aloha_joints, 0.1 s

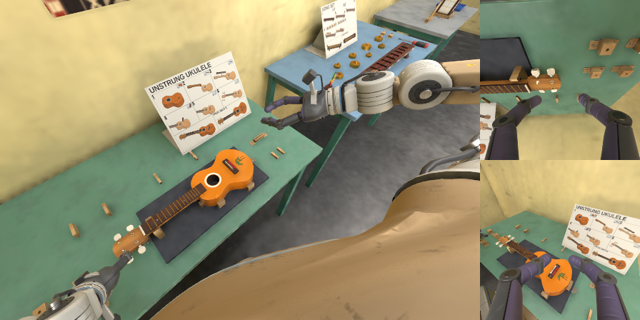R joints 6 95 -30 128 -8 4 166, 399 -294 329, 63 62 -47, 70 -71 0, 27, tips 0 -22 146, 0 21 146. L joints 4 34 -48 136 -34 -101 12, 286 219 141, 54 14 -83, -24 97 1, 59, tips 0 38 146, 0 -38 147. Torso joints 678. Base. Head -28 54. Camera 77 -36 685, 52 -28 -81, -47 -88 0
[0.076, 0.589, -0.839, 2.377, -0.599, -1.770, 0.206, 0.47, 0.000, 0.038, 0.146, 0.000, -0.038, 0.147, 0.108, 1.655, -0.518, 2.237, -0.133, 0.068, 2.900, 0.21, 0.000, -0.022, 0.146, 0.000, 0.021, 0.146, 0.678, 0.000, 0.000, 0.000, -0.491, 0.945]

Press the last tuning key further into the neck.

[0.070, 0.584, -0.828, 2.399, -0.582, -1.793, 0.177, 0.47, 0.000, 0.038, 0.146, 0.000, -0.038, 0.147, 0.108, 1.655, -0.517, 2.238, -0.134, 0.067, 2.900, 0.21, 0.000, -0.022, 0.146, 0.000, 0.022, 0.146, 0.678, 0.000, 0.000, 0.000, -0.490, 0.945]
